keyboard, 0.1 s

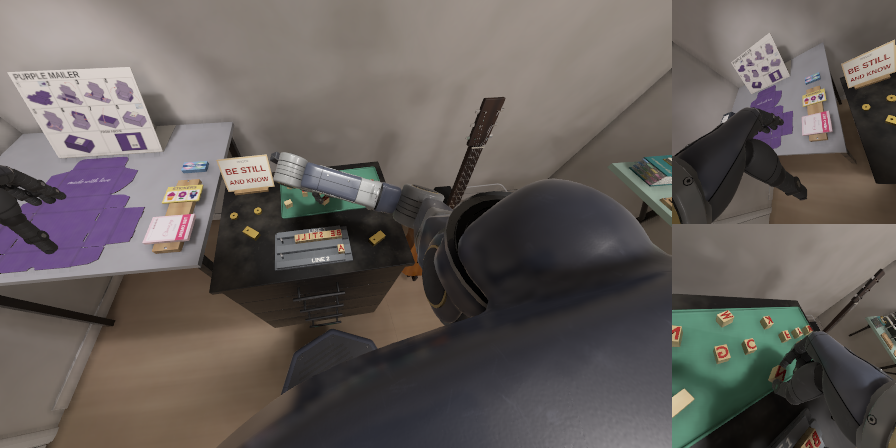R -36 570 469, 0 100 0, 68 0 73, 9, tips 15 31 124, 16 66 126, 7 43 69, -10 40 62, -21 40 56. L -470 306 207, 0 100 0, 51 0 -86, 96, tips 15 12 123, 21 -106 124, 4 -106 125, -13 -107 122, -28 -104 102. Base. Head -31 57. Camera 1448, 0 84 54, 100 0 0

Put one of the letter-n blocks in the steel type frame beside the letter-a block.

R> d3 r6 s17 q5 x9 middle 0 0 -1 little -1 0 -1
